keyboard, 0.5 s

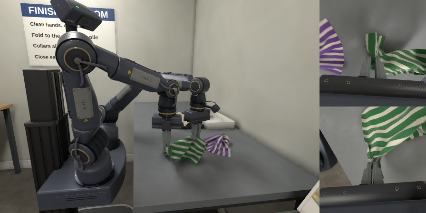R 31 297 625, 0 100 0, 100 0 -9, 2. L 162 292 701, 0 100 0, -85 0 -53, 9. Base. Camera 401, 0 22 97, 100 -1 0

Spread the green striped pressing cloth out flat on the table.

R> d1 r25 s21 q7 L> r17 s17 e4 x2
